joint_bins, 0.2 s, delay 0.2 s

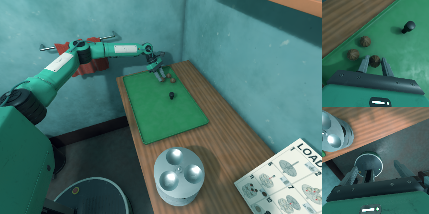R joints 124 51 -96 118 -62 98 -112, 451 -216 302, 0 0 -100, 0 -100 0, 110. L joints 91 74 -105 61 -53 62 -66, 633 658 45, 39 -36 -85, -67 -74 1, 37. Torso joints 526. Base. Camera 517 -195 706, 7 66 -74, 99 -16 -4

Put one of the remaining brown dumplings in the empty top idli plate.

128 128 128 128 128 128 128 255 136 134 131 156 113 126 155 80 128 128 128 128
